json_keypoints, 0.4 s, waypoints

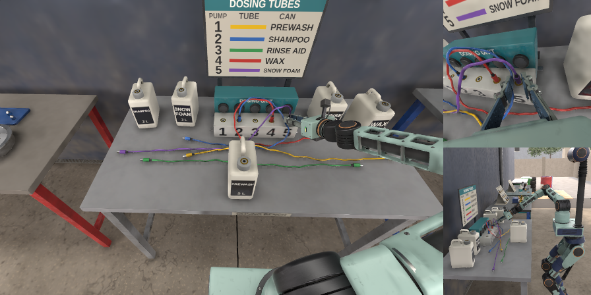R 668 -134 878, 81 32 -49, 37 -93 0, 24. Base. Camera -2 137 1450, 66 2 -75, 3 -100 0
{"arm": {"points": [570.4, -172.5, 937.1, 659.7, -114.0, 878.3, 675.7, -154.6, 878.3]}, "base": [0.0, 0.0, 0.000]}

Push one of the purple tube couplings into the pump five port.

{"arm": {"points": [570.5, -172.4, 936.7, 664.3, -124.9, 877.9, 671.6, -143.5, 877.9]}}
